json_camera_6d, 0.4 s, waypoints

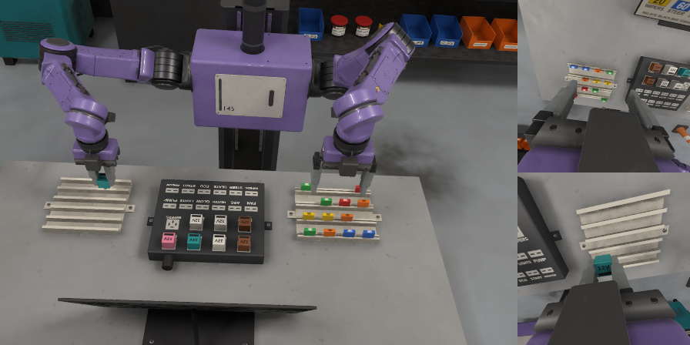R -386 15 1210, -6 67 74, -100 -5 -3, 28. L 170 28 1033, -5 67 74, -100 -5 -2, 94. Base. Camera 1030, 5 -67 -74
{"right": {"position": [-0.386, 0.015, 1.210], "rotation": [-0.014, 0.744, -0.668, -0.998, -0.048, -0.033], "gripper": 0.028}, "left": {"position": [0.170, 0.028, 1.033], "rotation": [-0.030, 0.736, -0.676, -0.998, -0.054, -0.015], "gripper": 0.094}, "base": [0.000, 0.000, 0.000]}

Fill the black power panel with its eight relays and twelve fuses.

{"right": {"position": [-0.289, 0.054, 1.182], "rotation": [-0.013, 0.739, -0.674, -0.999, -0.042, -0.027], "gripper": 0.000}, "left": {"position": [0.171, 0.028, 1.033], "rotation": [-0.030, 0.737, -0.676, -0.998, -0.055, -0.016], "gripper": 0.094}, "base": [0.000, 0.000, 0.000]}
